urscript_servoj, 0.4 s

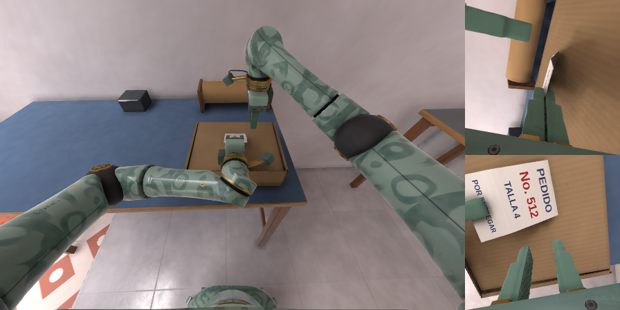R joints 89 6 -56 62 118 -143 13, 607 -69 971, 1 1 -100, 100 0 1, 25. L joints 71 13 -88 113 29 -122 38, 543 -7 942, 96 -1 -29, -29 -1 -96, 0. Torso joints 261. Base. Head 0 49. Camera 177 0 1292, 66 0 -75, 0 -100 0
servoj([1.5452, 0.1052, -0.9729, 1.0739, 2.0677, -2.5043, 0.2296]) # right
rq_move(197) # right
servoj([1.2320, 0.2282, -1.5315, 1.9754, 0.5069, -2.1333, 0.6673]) # left
rq_move(255) # left
set_torso([0.261])
set_base([0.000, 0.000, 0.0000])
set_head([0.0009, 0.8507])

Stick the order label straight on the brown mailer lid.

servoj([1.5333, 0.0600, -0.9765, 1.0498, 2.0218, -2.4729, 0.2224]) # right
servoj([1.2028, 0.2268, -1.5193, 1.9814, 0.5327, -2.1435, 0.6632]) # left
